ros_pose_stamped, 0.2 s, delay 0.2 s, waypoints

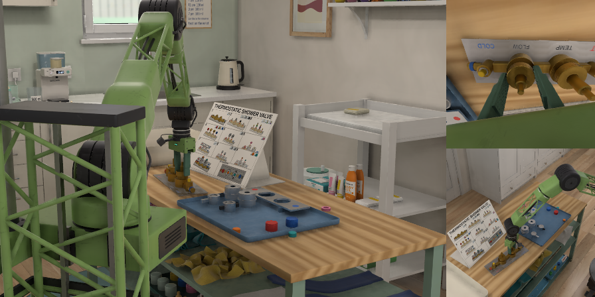R 981 226 52, 0 0 -100, 54 84 0, 47. Base. Camera -1179 -705 628, 92 33 -20, 34 -94 0
pose: {position: {x: 0.9812, y: 0.2258, z: 0.0524}, orientation: {x: 0.282, y: 0.959, z: -0.001, w: 0.002}}
gripper: {position: 0.0472}
base: {forward: 0.0000, left: 0.0000, turn_left: 0.000}

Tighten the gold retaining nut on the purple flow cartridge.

pose: {position: {x: 0.9809, y: 0.2259, z: 0.0525}, orientation: {x: 0.580, y: 0.814, z: -0.001, w: 0.002}}
gripper: {position: 0.0373}
base: {forward: 0.0001, left: 0.0002, turn_left: 0.000}
